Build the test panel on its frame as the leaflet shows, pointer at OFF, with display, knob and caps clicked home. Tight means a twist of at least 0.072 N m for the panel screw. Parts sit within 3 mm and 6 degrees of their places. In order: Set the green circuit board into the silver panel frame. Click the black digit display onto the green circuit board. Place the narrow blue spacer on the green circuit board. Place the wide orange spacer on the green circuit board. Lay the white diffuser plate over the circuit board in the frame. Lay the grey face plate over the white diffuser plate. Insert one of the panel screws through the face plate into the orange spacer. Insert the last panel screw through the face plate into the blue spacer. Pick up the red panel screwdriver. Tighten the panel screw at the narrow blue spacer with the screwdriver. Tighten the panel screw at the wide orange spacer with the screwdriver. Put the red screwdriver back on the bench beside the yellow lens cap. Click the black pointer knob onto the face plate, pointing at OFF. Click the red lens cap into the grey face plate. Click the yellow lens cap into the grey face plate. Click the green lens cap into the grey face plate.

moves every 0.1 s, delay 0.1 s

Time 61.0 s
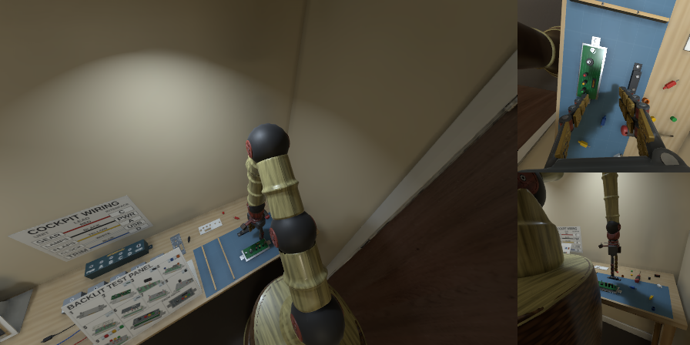C545 R499736368500600500429500570065e508567339

R521482564500471500500
R520482564501471500500
R520482564501471500500
R520483564501472499500
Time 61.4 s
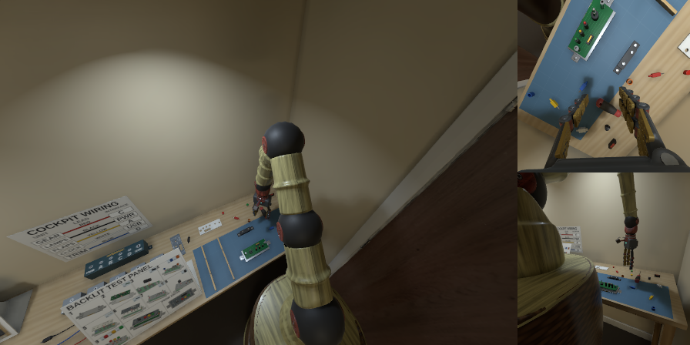C545 R507730393499600499407500537065e518568343

R520483564501472500500
R520483564501472500500
R520482564501472500500
R520482564501472500500
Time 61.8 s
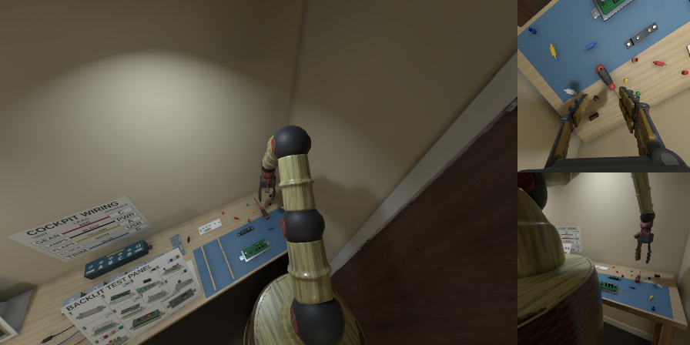C545 R515723419499600499400499499065e525574349

R520482563502472500500
R517484556502474500500
R515487547501478499500
R510489534501484499500
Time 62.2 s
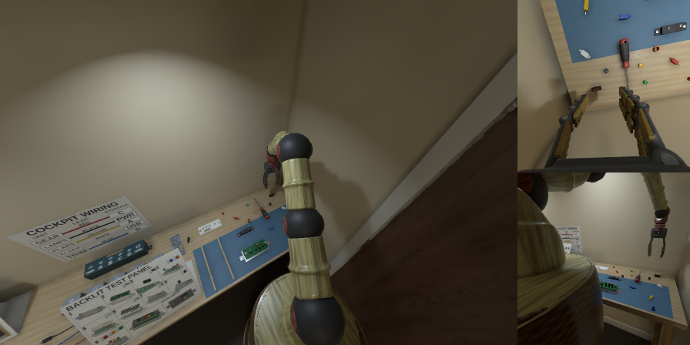C545 R523717443499600499407499462065e529585356

R507492522502490500500
R503495510502495500500
hold
hold
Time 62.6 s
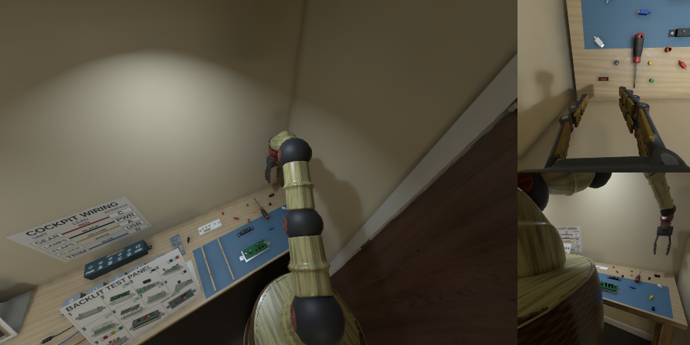C545 R526715451500600500413500450065e531592360

hold
hold
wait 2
R498498498
hold
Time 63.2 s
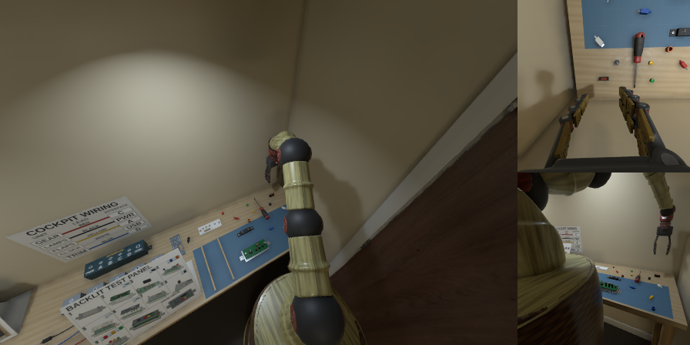C545 R526715452500600500413500450065e531592360

hold
R499498498
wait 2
R500499498
R500503498e499513504
